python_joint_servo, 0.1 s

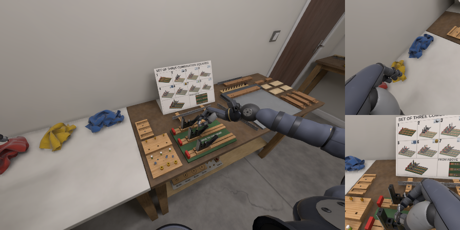R joints 47 76 -62 106 108 -28 19, 521 -258 111, -3 69 -72, 100 7 4, 0, tips 16 39 124, 16 55 126, 6 45 63, -10 43 56, -22 42 50. L joints 100 97 -65 133 91 -87 37, 371 371 306, 0 0 -100, -100 0 0, 96, tips 15 12 123, 21 -106 124, 4 -106 125, -13 -107 122, -28 -104 102. Torso joints 715. Base. Camera 131 -20 571, 72 -18 -68, -24 -97 0
right.servo_j([0.828, 1.331, -1.079, 1.858, 1.888, -0.492, 0.328])
right.gripper.move(0.000)
right.move_thumb(0.016, 0.039, 0.124)
right.move_index(0.016, 0.055, 0.126)
right.move_middle(0.006, 0.045, 0.063)
right.move_ring(-0.010, 0.043, 0.056)
right.move_little(-0.022, 0.042, 0.050)
left.servo_j([1.752, 1.687, -1.138, 2.316, 1.590, -1.513, 0.641])
left.gripper.move(0.096)
left.move_thumb(0.015, 0.012, 0.123)
left.move_index(0.021, -0.106, 0.124)
left.move_middle(0.004, -0.106, 0.125)
left.move_ring(-0.013, -0.107, 0.122)
left.move_little(-0.028, -0.104, 0.102)
torso.move(0.715)
base.move(0.000, 0.000, 0.000)

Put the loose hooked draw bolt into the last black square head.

right.servo_j([0.825, 1.328, -1.080, 1.855, 1.888, -0.490, 0.323])
right.move_thumb(0.018, 0.049, 0.121)
right.move_index(0.018, 0.044, 0.122)
